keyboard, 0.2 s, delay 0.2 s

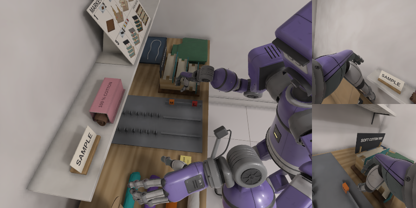R 97 897 856, -36 93 -7, -36 -7 93, 34, tips 15 22 124, 23 71 125, 7 71 126, -10 40 66. L -40 508 196, -73 55 40, 63 31 71, 96, tips 15 12 123, 21 -106 124, 4 -106 125, -13 -107 122. Base. Camera 1026, -4 77 63, 100 5 0

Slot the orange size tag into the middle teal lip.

R> a13 f15 s9 i1 e8 x1
